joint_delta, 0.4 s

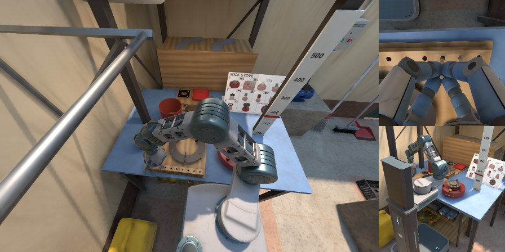R joints 17 -100 39 94 -1 47 40, 268 377 92, -1 1 -100, 72 69 0, 4, tips 0 -11 159, 11 0 158, 0 12 159, -12 0 158. Torso joints 589. Base. Head 7 53. Camera 14 173 793, 60 7 -79, 12 -99 0

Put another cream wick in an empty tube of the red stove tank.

R576481365585502553401496t500511495i487500493m500485492r513500493
